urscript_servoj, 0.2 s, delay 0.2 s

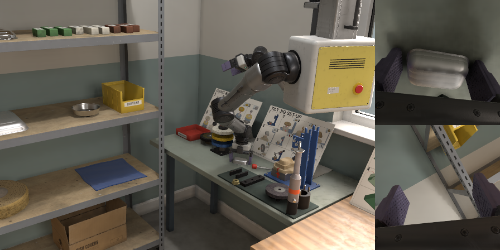R joints 49 -11 -47 99 20 -75 40, 525 205 503, 57 66 -49, -57 75 35, 94. L joints 48 18 -93 61 60 -59 -165, 496 120 4, 0 0 -100, -61 -79 0, 94. Torso joints 455. Base. Camera -1289 994 888, 90 -28 -33, -30 -96 2
servoj([0.8468, -0.1870, -0.8253, 1.7218, 0.3542, -1.3175, 0.6976]) # right
rq_move(0) # right
servoj([0.8443, 0.3076, -1.6280, 1.0597, 1.0389, -1.0234, -2.8780]) # left
rq_move(0) # left
set_torso([0.455])
set_base([0.000, 0.000, 0.0000])

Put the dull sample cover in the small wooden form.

servoj([0.8471, -0.1869, -0.8250, 1.7224, 0.3546, -1.3183, 0.6975]) # right
servoj([0.8419, 0.3071, -1.6280, 1.0550, 1.0388, -1.0190, -2.8811]) # left
rq_move(109) # left
set_base([0.000, 0.000, -0.0001])
